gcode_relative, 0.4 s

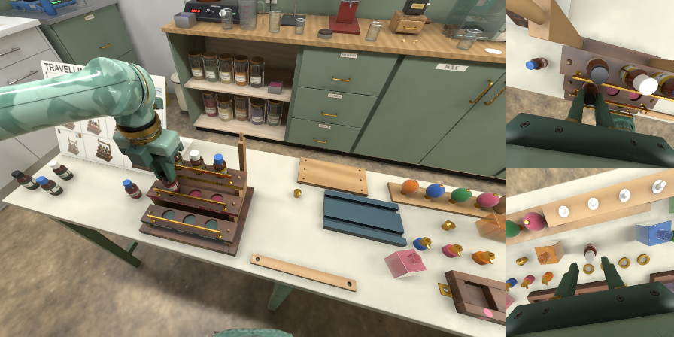R 346 -716 112, 0 1 -100, -22 -97 -1, 42. L 461 202 155, 0 1 -100, -23 -97 -1, 19. Base. Head 0 50. Camera 172 0 519, 64 0 -77, 0 -100 0

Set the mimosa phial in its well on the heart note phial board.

T2 G91 G1 X-0.3 Y0.0 Z-7.9 A0.0 B0.0 C0.0 S0.0
